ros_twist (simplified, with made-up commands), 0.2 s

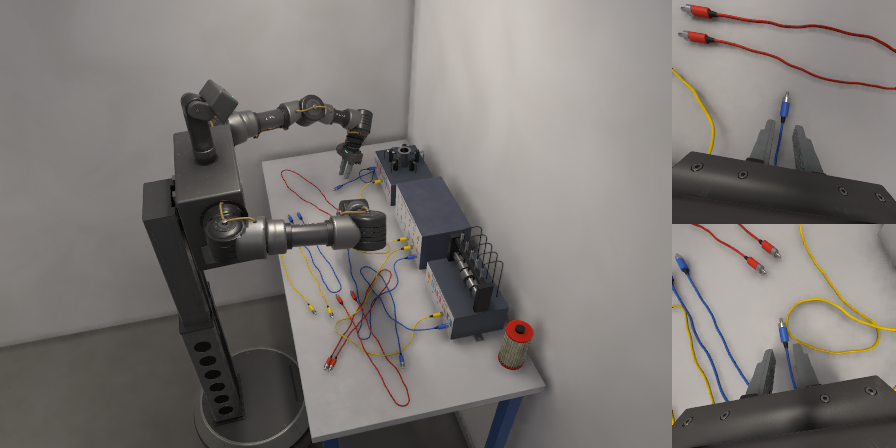R 467 39 62, 8 44 -89, 99 -17 1, 26. L 558 437 62, -33 -13 -93, -36 93 0, 26. Base. Camera 145 -1315 1413, 15 73 -67, 97 -24 -4

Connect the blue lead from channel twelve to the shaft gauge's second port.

right_twist: {linear: {x: 0.011, y: 0.064, z: -0.036}, angular: {x: 0.04, y: 0.01, z: 0.01}}
right_gripper: {position: 0.020}
left_twist: {linear: {x: 0.000, y: 0.000, z: 0.000}, angular: {x: 0.00, y: 0.00, z: 0.00}}
left_gripper: {position: 0.026}
cmd_vel: {linear: {x: 0.000, y: 0.000}, angular: {z: 0.00}}
